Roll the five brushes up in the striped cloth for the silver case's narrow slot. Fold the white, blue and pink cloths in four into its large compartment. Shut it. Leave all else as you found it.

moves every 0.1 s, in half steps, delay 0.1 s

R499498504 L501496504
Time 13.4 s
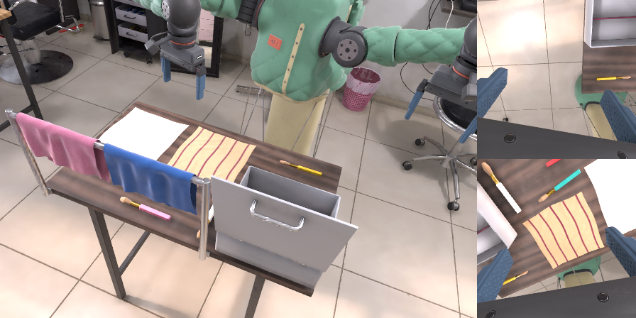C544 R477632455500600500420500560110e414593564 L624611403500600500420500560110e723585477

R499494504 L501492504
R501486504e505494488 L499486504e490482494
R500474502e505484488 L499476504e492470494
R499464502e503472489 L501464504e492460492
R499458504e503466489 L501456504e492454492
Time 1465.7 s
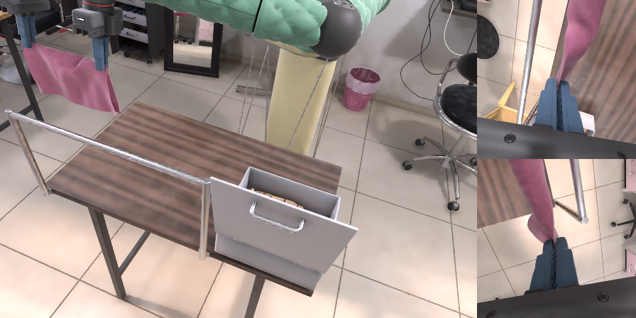C544 R384608451493598480465479409003e403538588 L433609433493598481535520592003e563570433

hold
hold
R503506514 L504506516
R502518524 L504518524
R501530529502500500500 L501530529
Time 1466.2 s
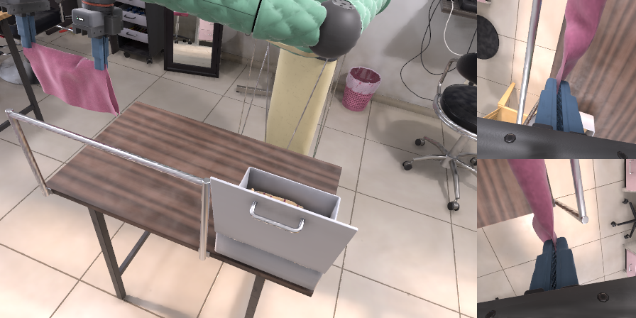C544 R384608451493598480465479409003e403538590 L432608433493598481535521592003e562570433

R501536529 L499536529502500501500
R499542527e494526493 L499544527
R498544525 L500546523502500500500
R499544521 L500546523
R500548523502500500500 L500548523
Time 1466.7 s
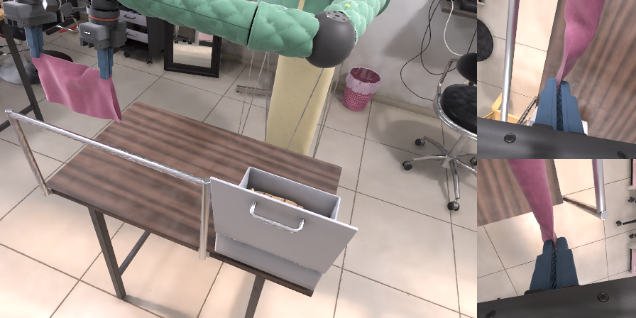C544 R383619458493598481465480409003e400542595 L431619440493598482535520592003e561577434

R499546521e495532487 L499548521e478530512
R497546521e495530487 L499546519
R499542521e495530487 L499542519
R499540519e495532489 L499542521
R497540519e496530484 L497540521
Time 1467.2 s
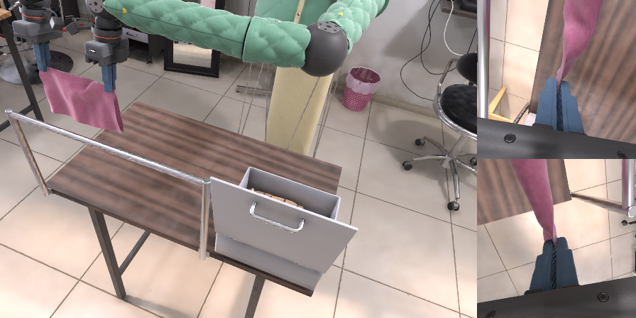C544 R382633464494598481465480408003e398547598 L430633446493598482535519592003e560583434

R497542519e495534487 L497540519
R496540517e495534489 L496542517
R498540517e496534484 L498544517
R498540515 L498540515
R498540515 L500538515
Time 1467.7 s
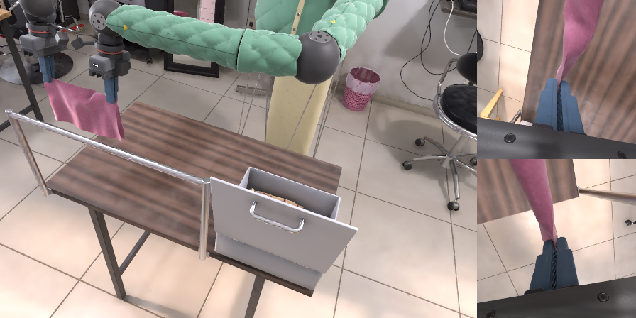C544 R380644468494598481465480408003e396552601 L429644450493598482535519592003e557589436

R500538515 L500538515
R501536512 L499538513
R501534510e500524477 L499534511
R501532510 L501534510
R502530508 L502532510
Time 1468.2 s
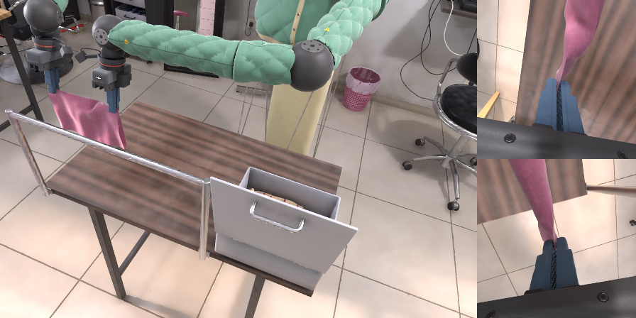C544 R379656472494598481465480408003e395557602 L427656454493598482535519592003e556595438

R502530508 L504530507
R501526506 L501526506
R504526507 L502528508
R504526507 L504528507e485516512
R503524505 L503524505e485514512
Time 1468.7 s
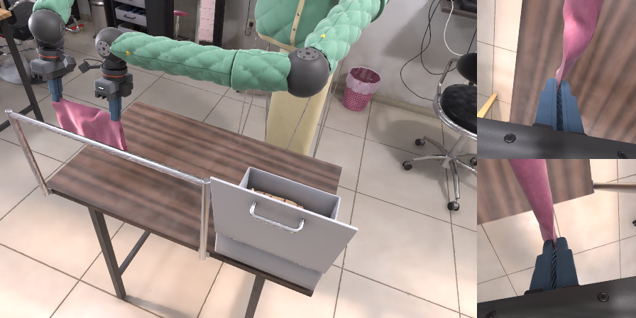C544 R379665474494598481465480408003e394561602 L427665456493598482535519592003e555600439

R503520503 L503518503
R503520503 L503520503
R503518503 L502518501
R505516503e503518472 L503518503
R505514503 L503514503
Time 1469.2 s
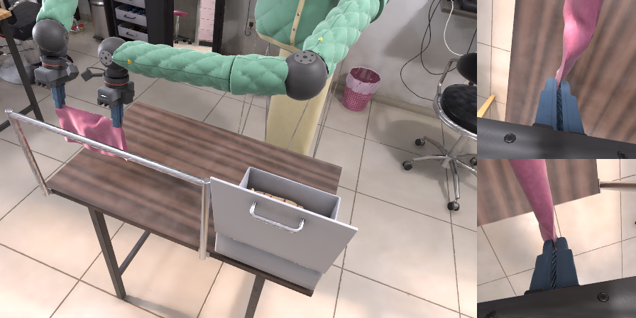C544 R378671475494598481465480408003e394564601 L427671457493598482535519592003e555603440

R503512503 L505514503
R503512505 L505512503
R503508503 L505510503
R503506503 L502506501
R502506501 L502506501
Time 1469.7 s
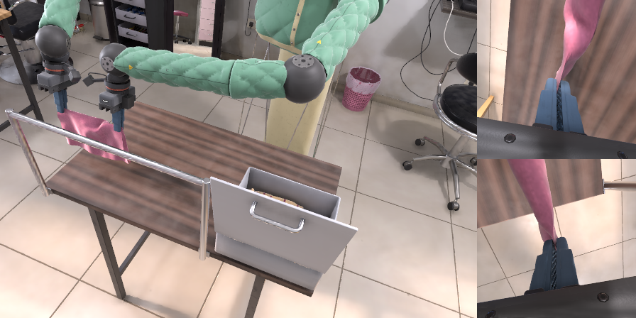C544 R379675475494598481465480408003e394565600 L427676457493598482535519592003e555605440

hold
hold
hold
hold
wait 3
R502502501 L502504501
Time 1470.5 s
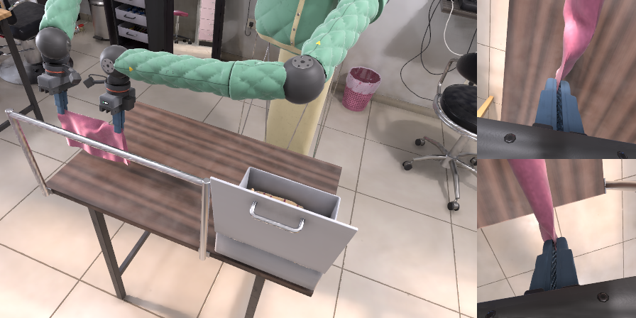C544 R379677475494598481465480408003e394566600 L427677458493598482535519592003e554606440

R503508503 L503510503
R503514503 L503516503
R501516506 L503516503
R504520507 L504520507
R504522509 L505522511
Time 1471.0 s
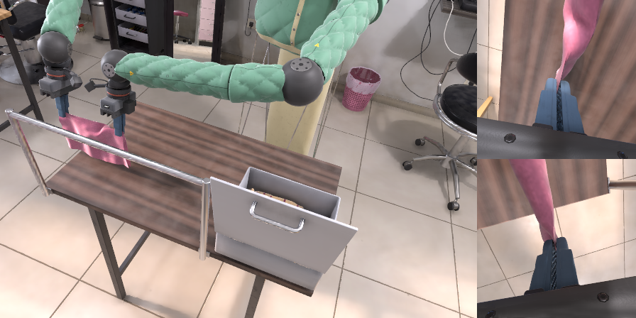C544 R378681476494598481465480408003e394568600 L427681458493598482535519592003e554608441

R505522511 L505522513
R506522515e498546500 L506522515
R509520518497500503500e496546509 L509520518496500501500
R512520524495500503500e497534511 L512518524494500501500
R515514527492500502500e497520513 L513516528495500503500e486512512
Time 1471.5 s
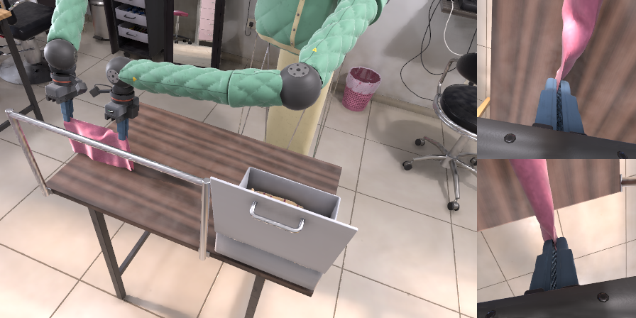C544 R379687479493598481465480409003e393574603 L428687461493598481535520592003e554612442

R516514531492500502500 L516516529495500503500e488512511
R515514533493500504500 L514514531493500504500
R514514531495500503500 L514516531492500502500
R514514530492500502500 L514514531492500502500
R514512530492500502500 L514512530493500504500
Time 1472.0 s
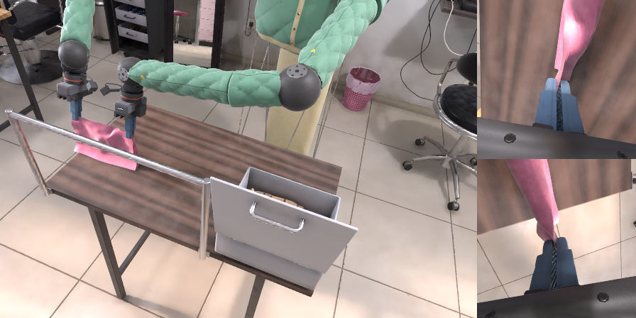C544 R383692487490596474466472410003e392575612 L431692470490596474534528590003e554613443

R516512529491500504500 L514510530491500504500
R516510529491500504500 L514510530491500504500
R516510529490500502500 L514510530490500502500
R514510530490500502500e499528527 L513510528490500502500e486510512
R514510530491500504500e501540535 L514512530491500504500e483508513
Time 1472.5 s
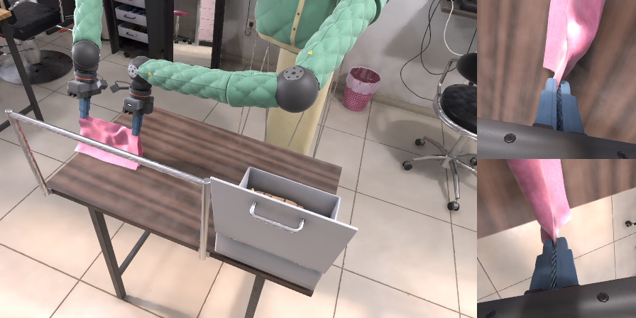C544 R386696495488593466467464413003e391578622 L434696478487593466533536587003e553616444

R514512531491500504500 L514512530491500504500
R514510530489500505500 L514510530491500504500
R516512529489500505500 L516512529489500505500
R514512530489500505500 L513510528489498505500
R516512529488500503500 L514510530490500502500
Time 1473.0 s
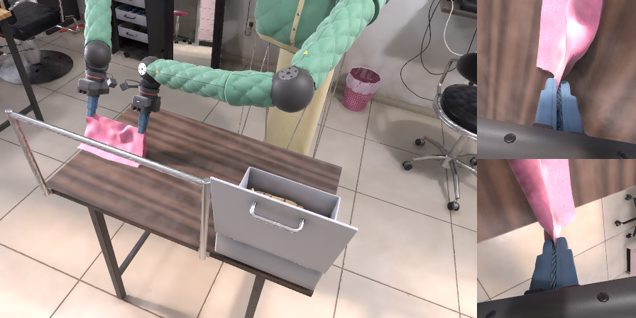C544 R389700503484589457468455417003e391585634 L437700485484589458531545583003e551617445

R514512530488500503500 L514512530490500502500
R513512528491500504500 L513514528491500504500
R513510526491500504500 L513512526491500504500
R514512523493500504500 L512512524490500502500
R512510522493500504500 L510510522492500502500
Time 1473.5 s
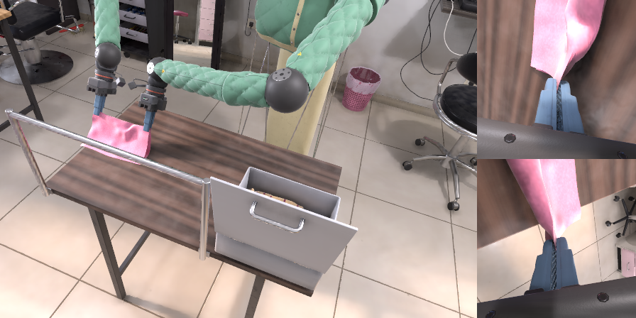C544 R391704510481584449470446421003e392590645 L440704492481585450530553579003e549620448

R509508518492500502500 L509508520493500504500e484508517
R508508516494500501500 L510508516495500503500
R508508515495500503500 L508506515494500501500
R509506512 L507506513496500501500
R507504513496500501500 L507504511496500501500
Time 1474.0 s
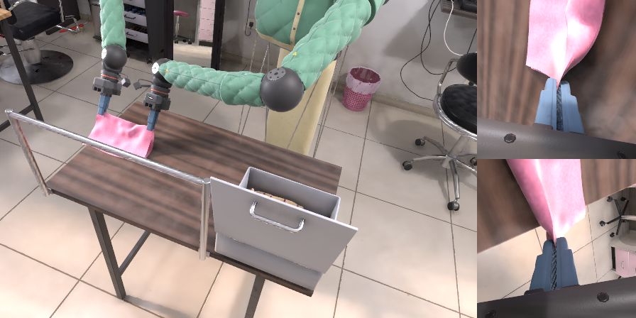C544 R393707515479581445471441424003e394594651 L441707497480581445529558576003e546622451

R506502509496500501500 L506504509
R506502509 L504502509498500500500
R505498503498500500500 L503500505499500502500
R502496501
hold
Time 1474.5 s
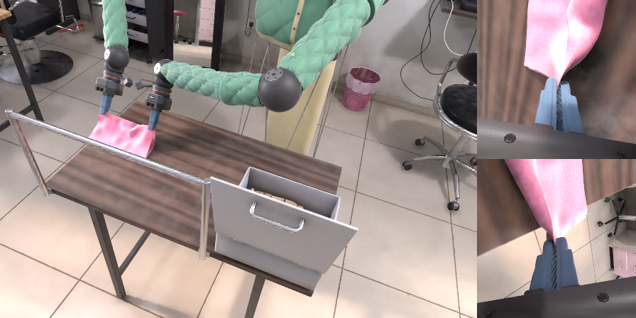C544 R394708516479580443471439426003e394595654 L442708499479580444528560575003e545623452

hold
hold
R505500505 L505498505498500500500
R506504509497500503500 L506502509496500501500
R508508515495500503500 L508508515494500501500
R509510518494500501500 L508510516494500501500
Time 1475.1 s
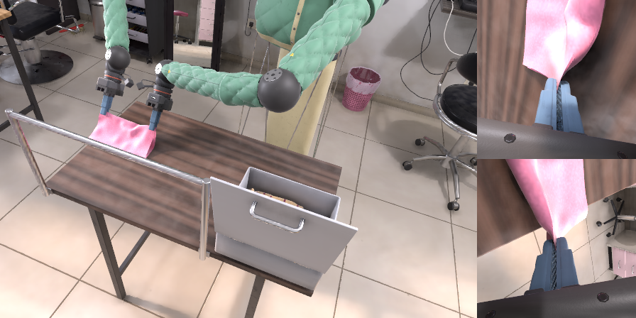C544 R394709517478579443472439426003e395596655 L442709500478579443528561574003e545624453

R509510518494500501500 L509510518495500503500
R511512518493500504500 L509510518495500503500
R511512520493500504500 L511512520493500504500
R511510520492500502500 L511510520492500502500e481510521
R509508520494500501500 L509510520492500502500e481510521
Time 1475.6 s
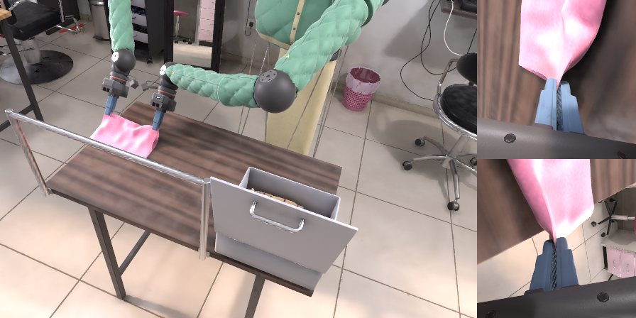C544 R396713523477575438473434430003e396600660 L444713505476575438526566570003e543627456

R509510520495500503500 L509510520494500501500e483512521
R511508518495500503500 L509508520494500501500
R511506518494500501500 L508506516
R507504513 L507504513497500503500
R506502509496500501500 L506502507
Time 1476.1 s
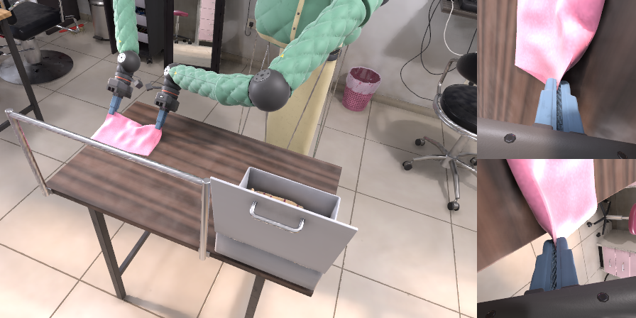C544 R398716527475571434474430434003e399603666 L446716510476572435525570567003e540629460

L505500505
hold
hold
L502496500
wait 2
R502496501500500502533 L502496500500500500533
hold
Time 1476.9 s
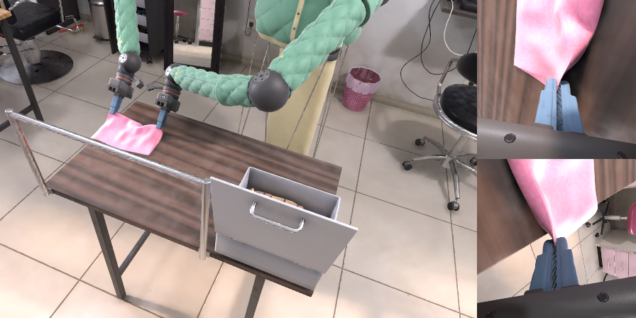C544 R398716528475570433474429435003e399604667 L446716511475571434525570566003e539630460

hold
R502498500
hold
hold
hold
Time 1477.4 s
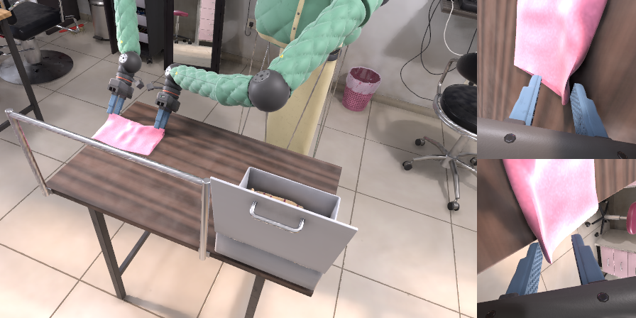C544 R398716528475570433475429434036e399604667 L446716510475571434525570567036e539630460

hold
R506494507 L506496507
R508494515502500500500 L508494515
R509490520 L509490520
R512488522502500500500 L510488522502500500500
R512486522504500499500 L512486522504500499500
R510484522503500497500 L512484522504500499500
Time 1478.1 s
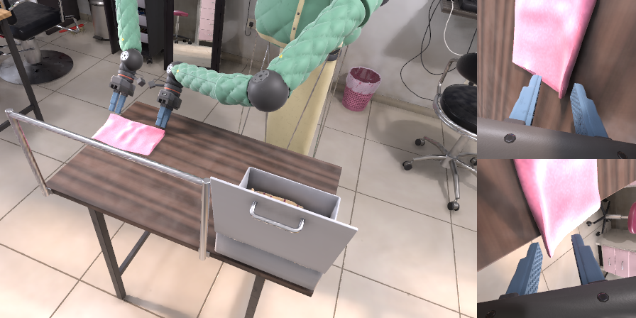C544 R399715531475571434475430434036e400603670 L447715513475571434525570567036e539630461

R509480518505500497500 L511482520506500499500e493496504
R511480518506500499500 L509480518505500497500
R508478516506500499500 L506478515505500497500
R508480515506500499500e496478499 L507478513506500499500
R508482508e495482495 L506482509504500499500
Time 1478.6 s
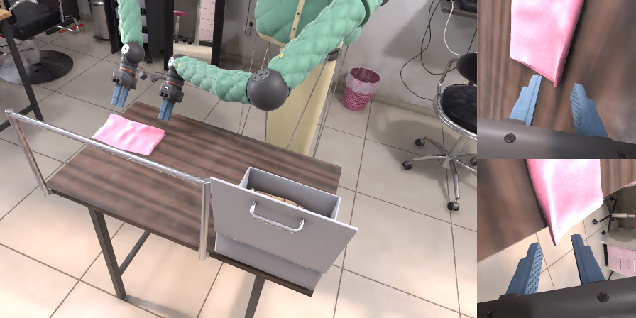C544 R401711537476575438473433430036e401598675 L450711519477575438527566570036e538629461

R505484505504498499500e496490493 L506486507504500499500
Re499502494
hold
hold
hold
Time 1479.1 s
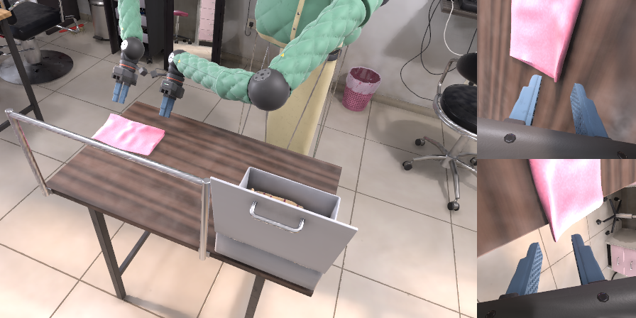C544 R402708538478577440473436428036e401596676 L450708521477577440527564572036e539629460

R500494500499502496512 L504486499502498500500
R496492501500504492500 L507474496504498499500
R494494501501504489500 L511464493508498498500
R494496501501504489500 L513462493510500498500
R492496502502504485500 L513454493510500498500
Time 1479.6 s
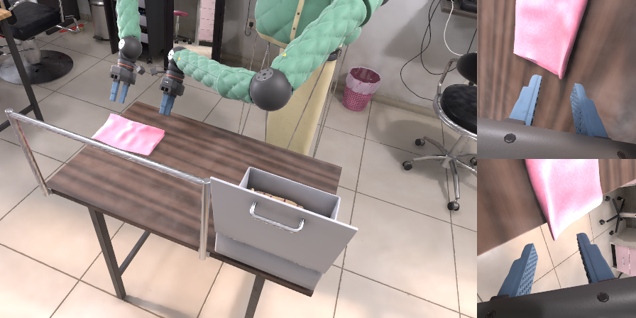C544 R401708538480578440468437429048e401595676 L451704520479579442527562574036e541627458

R492492502502504483500 L516452492510498498500
R490490501502504483500 L518450491512498497500e519480477
R488494503501506481500 L522448488514498497500e522478474
R488494501502506477500 L525448483516496496500
R488494501504506474500 L530452482516496496500
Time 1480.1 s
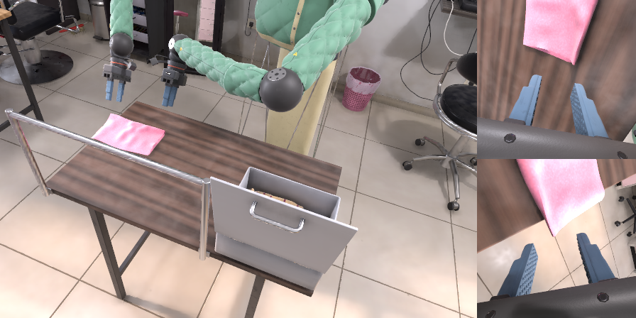C544 R398707539490581442456444430048e400591675 L455692517481585451528553580036e547622451

R485492500504508474500 L537452476512494499500
R485494500503508472500 L540454471508492500500
R487494499503508470500 L543456468507492502500
R487492497503508470500 L551456464507492502500e551484464
R489494497503508470500e491504473 L556458461509492502500e557480463
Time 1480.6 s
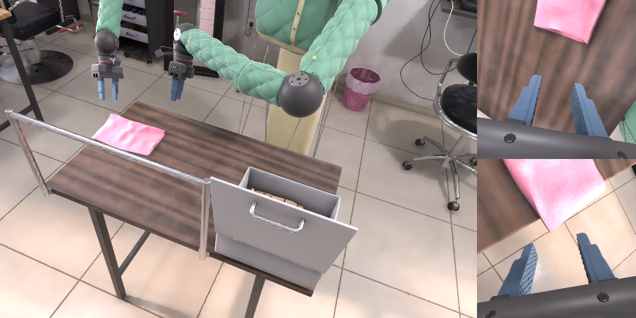C544 R393706538507583445439459432048e399587673 L464680511484590459523544587036e559619442

R491494496503508470500 L558458460508492500500e563486463
R491494496507510471500 L561460457506492500500e568490466
R491496498510510473500 L565464456507492502500e572488467
R491498496511510472500 L569464454509492502500
R491500496512508474500 L571466453509492502500
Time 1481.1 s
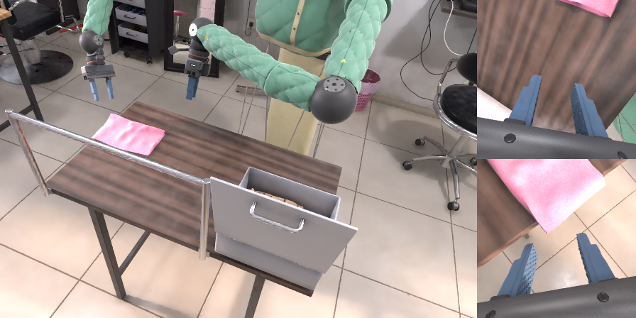C544 R389706537524582448426481436048e398588669 L479670500485592464516538591036e578615432

R490500494512508474500 L573468453506492500500
R488500495513508472500 L574470452506492500500
R488500495514508474500 L575472454509492502500e594484478
R490500494512508474500 L575474454509490502500e598480479
R490502494512510474500 L577474454507490502500
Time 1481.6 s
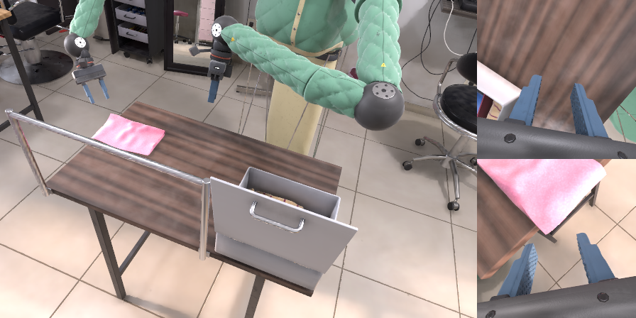C544 R386707536539580454420505441048e396591662 L496663489486594470510532594036e603611424

R490504492512510474500 L577476454507492502500
R490502492512508474500e490520443 L577478455508492500500
R490504494512508474500e492518446 L573482461508492500500
R495500495 L545486476
R500498500503502495500 L516494492
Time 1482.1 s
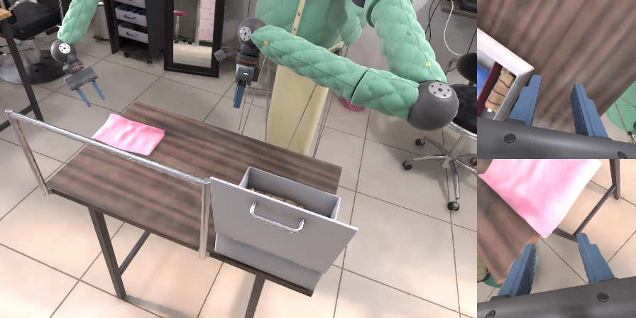C544 R383708534555573459420533450048e394595652 L518657476487596476501524597036e631606422

R500498502
hold
hold
hold
L506498500
